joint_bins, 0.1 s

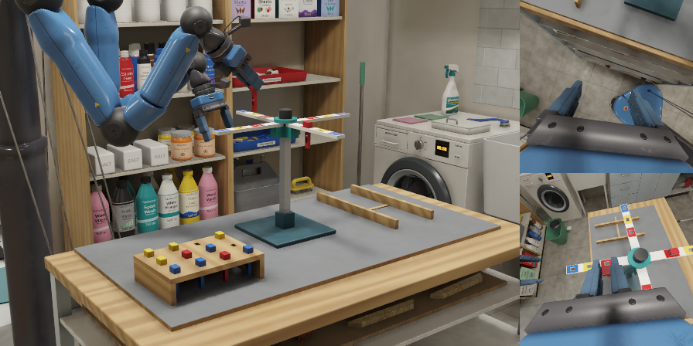R joints -2 24 125 30 -108 158, 575 -92 388, 53 50 -69, 69 -72 1, 19. L joints 4 -8 135 11 -105 143, 422 196 197, 36 -16 -92, -60 -80 -9, 84. Torso joints 825. Base. Camera 843 -1802 612, -14 96 -26, 99 15 0

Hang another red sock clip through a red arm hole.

124 131 121 125 130 129 24 128 128 128 128 128 128 229 128 128 128 128
